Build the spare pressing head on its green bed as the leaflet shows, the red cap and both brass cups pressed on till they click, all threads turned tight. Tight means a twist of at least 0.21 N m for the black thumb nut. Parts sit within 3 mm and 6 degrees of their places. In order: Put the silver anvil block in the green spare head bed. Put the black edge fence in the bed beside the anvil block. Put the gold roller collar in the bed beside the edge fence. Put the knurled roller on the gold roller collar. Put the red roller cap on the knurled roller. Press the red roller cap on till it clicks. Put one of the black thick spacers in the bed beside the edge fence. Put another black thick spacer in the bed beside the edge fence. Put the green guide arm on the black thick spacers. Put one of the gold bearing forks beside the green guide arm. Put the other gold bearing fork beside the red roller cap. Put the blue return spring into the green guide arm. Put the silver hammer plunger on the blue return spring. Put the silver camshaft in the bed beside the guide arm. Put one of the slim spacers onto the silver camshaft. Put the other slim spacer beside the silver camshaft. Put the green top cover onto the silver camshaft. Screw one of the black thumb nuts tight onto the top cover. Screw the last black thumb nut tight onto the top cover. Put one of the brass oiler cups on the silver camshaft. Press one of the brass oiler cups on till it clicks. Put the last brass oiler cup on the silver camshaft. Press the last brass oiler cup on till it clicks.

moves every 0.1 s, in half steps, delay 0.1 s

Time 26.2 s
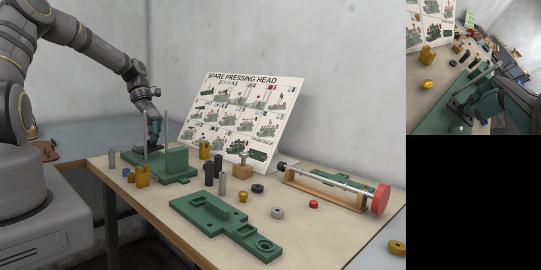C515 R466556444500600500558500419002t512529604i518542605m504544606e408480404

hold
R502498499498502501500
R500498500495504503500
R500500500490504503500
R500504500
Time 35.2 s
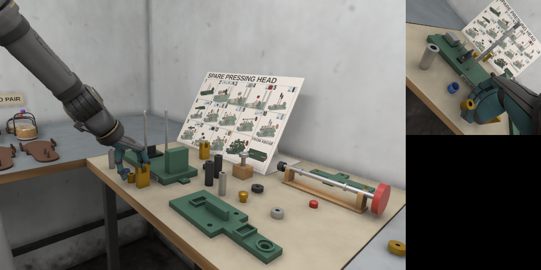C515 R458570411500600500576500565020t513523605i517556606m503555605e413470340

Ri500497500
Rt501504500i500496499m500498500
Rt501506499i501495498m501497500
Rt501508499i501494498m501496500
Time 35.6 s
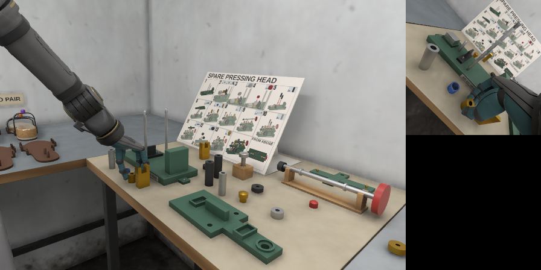C515 R458570411500600500576500565015t514525605i518553606m503552605e413470340

Rt500509497i500494497m501496499
Rt500511497i499494498
Rt500512495i498494498m500497497
hold
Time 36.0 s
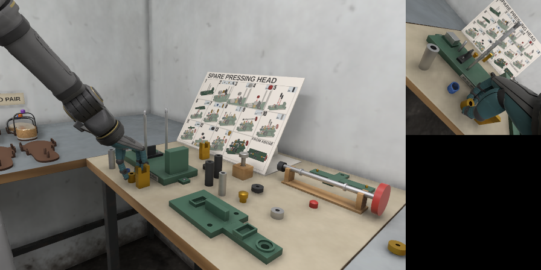C515 R458570411500600500576500565013t513526605i518552605m504551606e413470340

hold
R500484500
R497466502
R482448513
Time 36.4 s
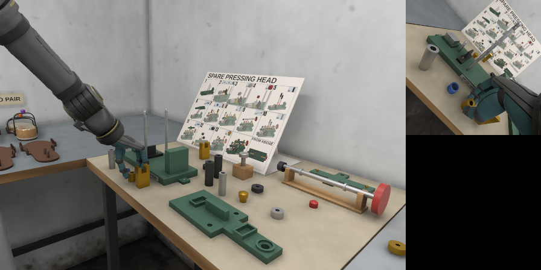C515 R458568411500600500576500565013t513527604i517553605m504552605e414469339

R461442525
R436442545
R416446562
R411448576
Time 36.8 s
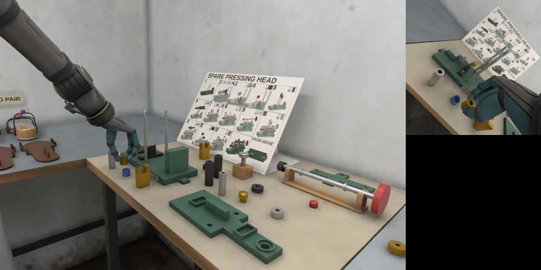C515 R450559417500600500576500565013t513527604i517553605m504552605e414467336

R420450585
R465448593
R513448597
R565454589
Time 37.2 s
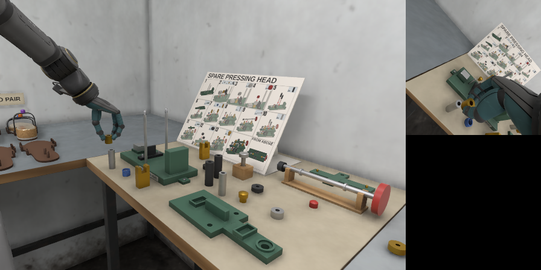C515 R438550432500600500576500564013t513527604i517553605m504552605e411471340

R594466579
R603492567
R594520556
R563540535
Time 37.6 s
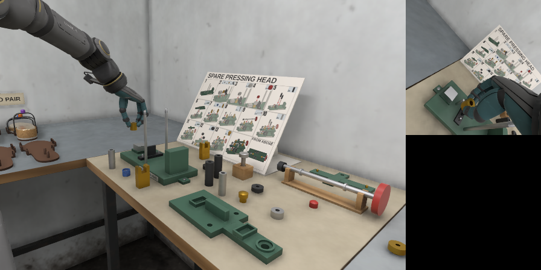C515 R453546447499600499576501565013t513527604i517553605m504552605e419480351

R533546516
R511532503
hold
R502502499502500499500
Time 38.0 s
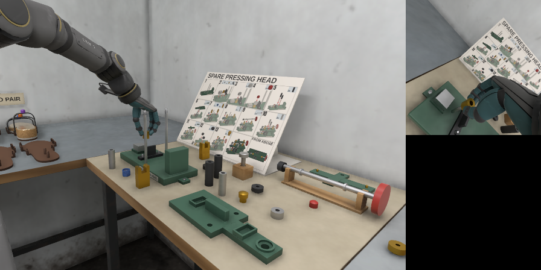C515 R459553450499600500576501565013t513527604i517553605m504552605e424487356

hold
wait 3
R500498500
hold
hold
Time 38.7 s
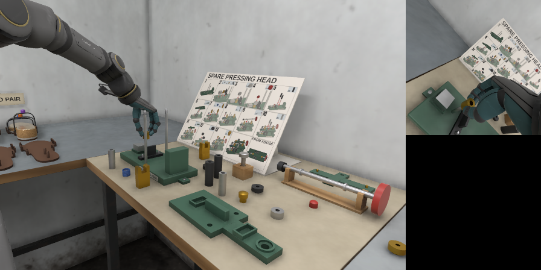C515 R459553450500600500576500565013t513527604i517553605m504552605e423487357

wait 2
R501502497503500501500
R500506496
R500508496503500501500
R499508498
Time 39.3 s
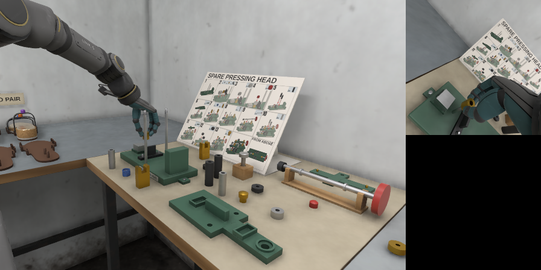C515 R459554450500600501576500565013t513527604i517553605m504552605e423486356

R502508499
R502508499
R502508499
R502506499
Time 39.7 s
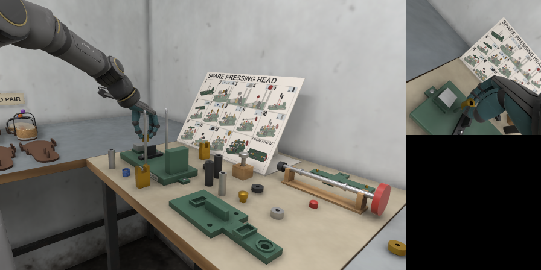C515 R459555450500600502576499565013t513527604i517553605m504552605e423487356

R502508499
R502508499
R502506499
hold
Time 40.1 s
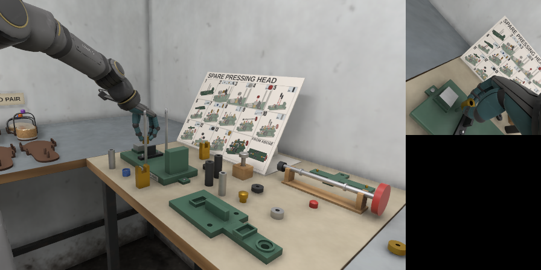C515 R459557450499600502576499565013t513527604i517553605m504552605e423487357

hold
R502520499
R502538499
R501548497
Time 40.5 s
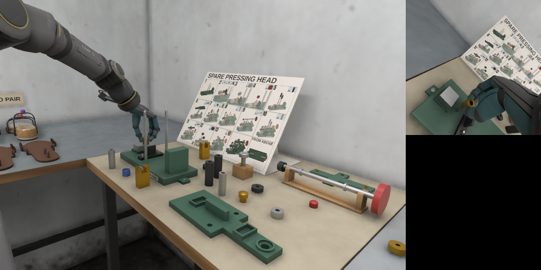C515 R459559450499600502576499565013t513527604i517553605m504552605e423489358

R502540499
R502524499
hold
hold
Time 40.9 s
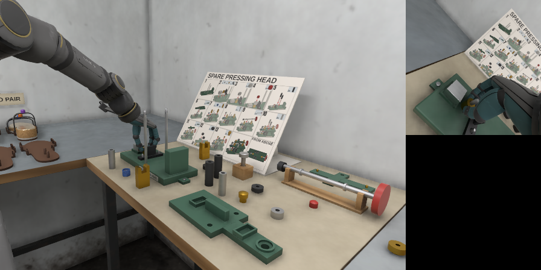C515 R459566450500600502576499565013t513527604i517553605m504552605e422491359

Rt499500500i500499500m500499500
R502498499i500499500m500499500
Rt501500500i500501500m500501500
R502494499t501500500i500501500m500501500
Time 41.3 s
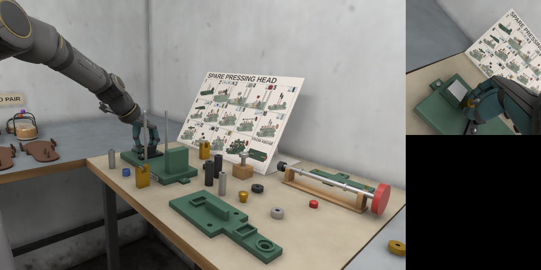C515 R459566450500600502576499565015t512525604i517553605m504552605e422491359

R502474499t500499500i500502500m500502500
R502448499t500498500i500502500m500503500
R501410497t500494500i500506500m500506500
R504382495t500489500i500510500m500511500
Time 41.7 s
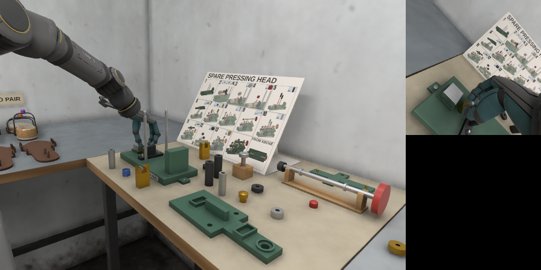C515 R459560450500600502576499565019t513524604i517556605m504555605e423489358

R510362489
R521360481
R540370462
R562388444i500501500m500501500
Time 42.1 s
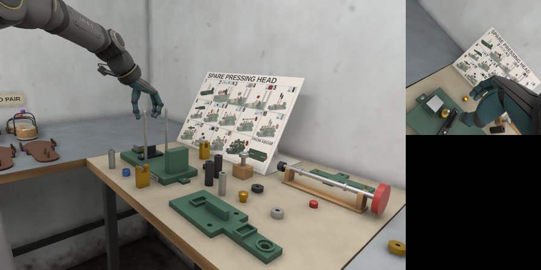C515 R461536448499600502576499565038t513514604i517565605m504565605e424481353

R582422423
R597456412
R604490405
R607512402
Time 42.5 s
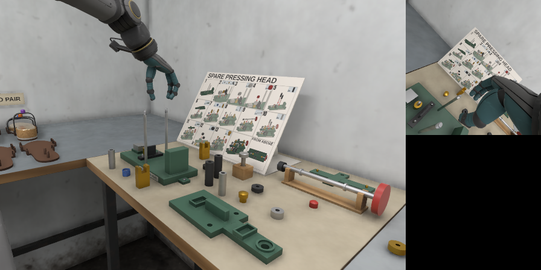C515 R476523434499600502576499565039t513514604i518565605m504565605e429471342

R607526402
R607530402
R608532403497500499500
R608532403
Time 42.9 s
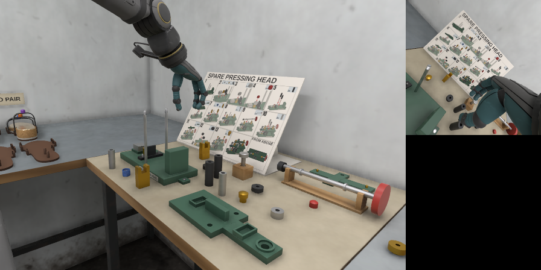C515 R495528417499600502576499565039t513513604i518565605m504565605e434466333

R605532403
R605530403
R605532403
R606538404
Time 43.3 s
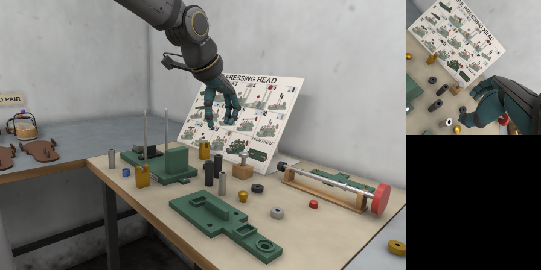C515 R514533399500600501576500565039t513513604i518565605m504565605e441464327

R603548406
R598558411
R587578420
R574592433499500498500
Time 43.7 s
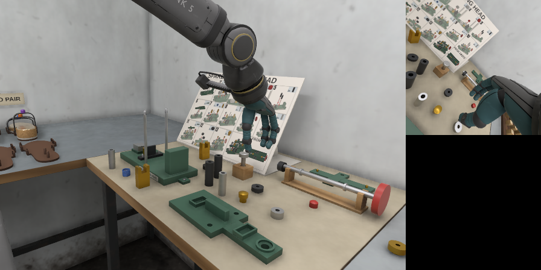C515 R532543383499600501576500565039t513513604i518565605m504565605e451467324

R550596454
R529586474
R512556488
R504526495
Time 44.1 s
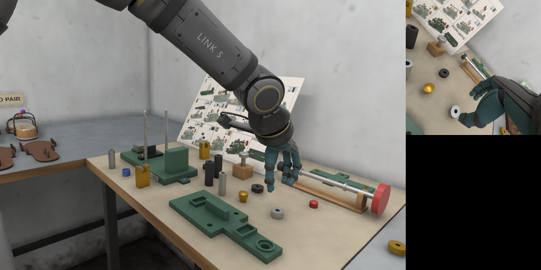C515 R541559375500600500576500565039t513513604i518565605m504565605e462473322

R500506500500500500500
hold
hold
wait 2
R500520500
